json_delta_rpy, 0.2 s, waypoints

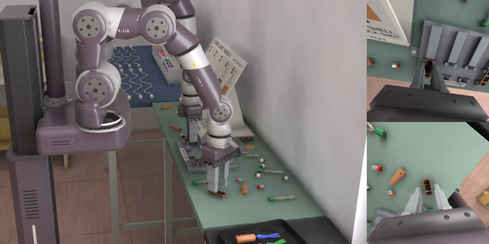R 370 -251 34, 0 0 -100, -77 -64 0, 33. L 368 88 37, 2 -1 -100, 1 -100 2, 19. Base. Camera 34 -1517 722, 17 92 -36, 98 -18 0

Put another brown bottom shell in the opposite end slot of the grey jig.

{"right": {"position": {"x": -0.2, "y": -0.1, "z": -1.3}}, "left": {"position": {"x": -0.2, "y": -0.3, "z": 0.3}, "rotation": {"roll": 0.0, "pitch": -0.1, "yaw": 0.0}, "grip": 0.18}, "base": {"forward": 0.4, "left": 0.3, "turn_left": 0.0}}
